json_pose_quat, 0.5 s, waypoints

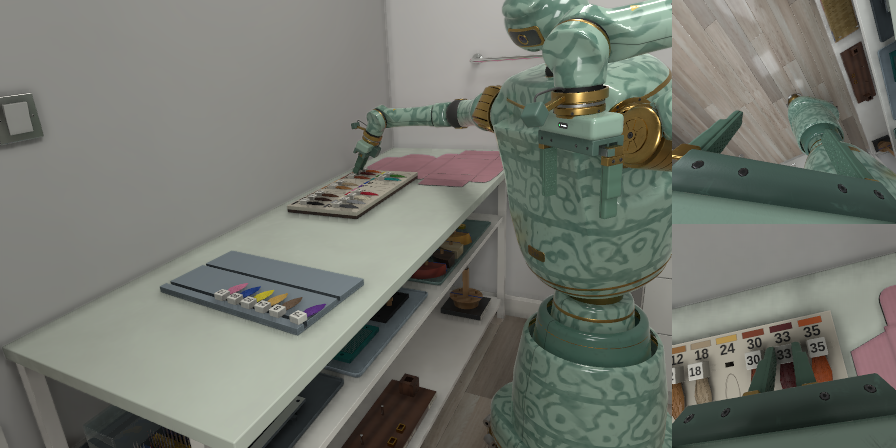R 322 -832 48, 34 -35 -87, -71 -70 0, 22. L 336 334 251, -4 0 -100, 1 -100 0, 110. Base. Camera 823 931 490, -21 -92 -33, -96 25 -10
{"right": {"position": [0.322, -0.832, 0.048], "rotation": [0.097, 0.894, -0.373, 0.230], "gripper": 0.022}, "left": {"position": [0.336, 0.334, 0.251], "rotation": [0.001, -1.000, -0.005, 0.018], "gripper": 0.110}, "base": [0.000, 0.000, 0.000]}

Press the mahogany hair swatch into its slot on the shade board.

{"right": {"position": [0.322, -0.833, 0.026], "rotation": [0.096, 0.893, -0.375, 0.229], "gripper": 0.000}, "left": {"position": [0.336, 0.334, 0.250], "rotation": [0.001, -1.000, -0.001, 0.012]}}
